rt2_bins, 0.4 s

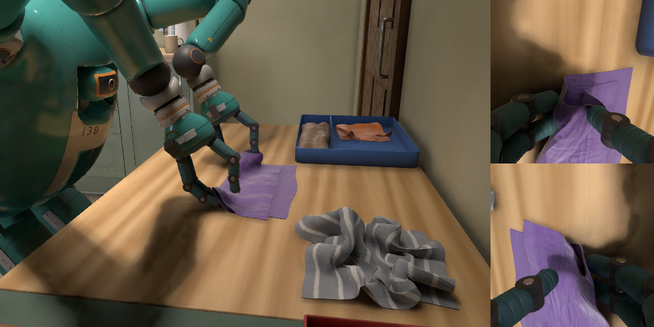R 466 -181 35, 52 1 -85, -85 -1 -52, 22, tips 0 -20 146, 12 19 147, -12 19 147. L 467 42 37, 53 0 -85, 85 0 53, 23, tips 0 21 146, 12 -19 147, -12 -19 146. Base. Camera 626 -845 318, -17 93 -32, 98 18 -1

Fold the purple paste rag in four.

0 123 128 135 128 132 128 186 128 124 128 128 132 128 128 132 128 123 128 135 128 132 128 186 128 132 128 128 124 128 128 125 128 128 128 128
